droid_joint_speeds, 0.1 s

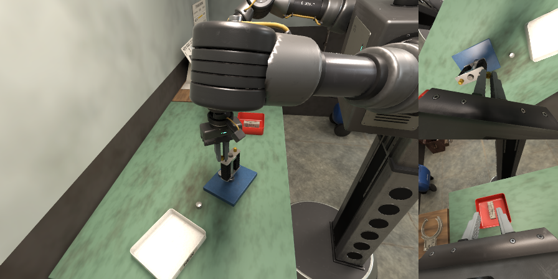R joints 106 -4 -146 69 -70 70 138, 482 -154 181, -64 -8 -77, -12 99 0, 36. L joints 109 39 -116 121 -71 6 115, 453 267 180, 0 0 -100, 82 57 0, 11. Torso joints 763. Camera 299 743 640, 29 -73 -62, -94 -32 -7

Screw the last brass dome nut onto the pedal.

[0.01, 0.01, 0.05, 0.04, -0.02, -0.04, 0.04, 0.67, -0.10, -0.05, 0.01, 0.06, 0.02, -0.16, 0.29, 1.00, 0.001]
